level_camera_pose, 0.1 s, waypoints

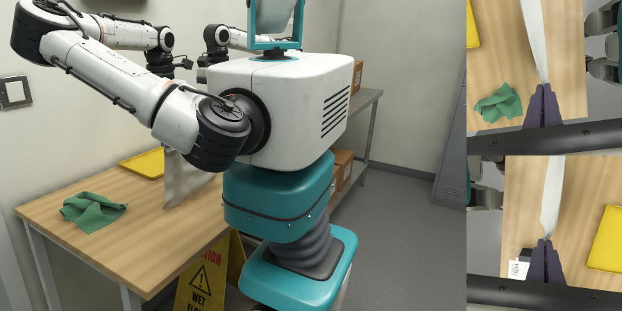R -49 306 1017, -1 100 0, -82 -1 57, 3. L -178 305 832, 0 100 0, 82 0 -57, 3. Base. Camera 536, 0 38 92, 100 1 0
R488576504499600500418499557003 L455576458500600500582500443003 B500500500

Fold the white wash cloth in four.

R491575502500600500418500557001 L458575456501600500582499443004
